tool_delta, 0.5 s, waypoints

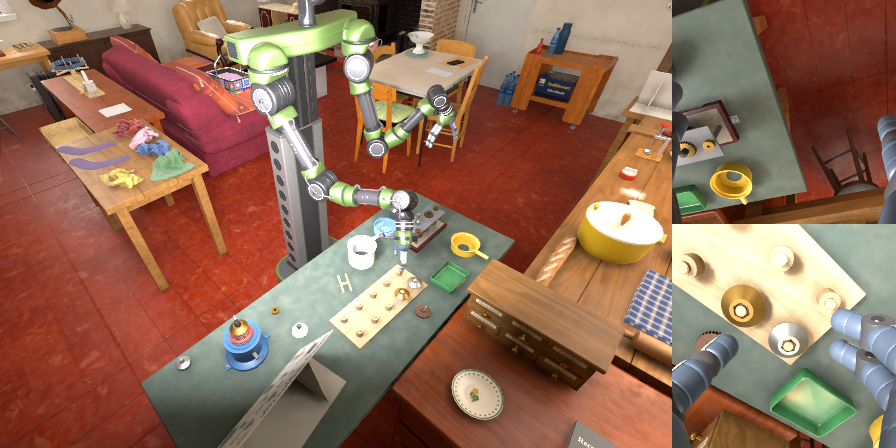R 209 960 882, -1 100 0, 2 0 100, 62, tips 0 -40 146, 12 39 147, -12 39 147. L 478 808 1499, 0 100 0, 92 0 40, 126, tips 0 75 145, 12 -74 147, -12 -74 147. Base. Camera 1875, -2 66 75, 100 3 0

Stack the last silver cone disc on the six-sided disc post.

R431500574500499490501t500500500m500500500 L500500500 B500500500
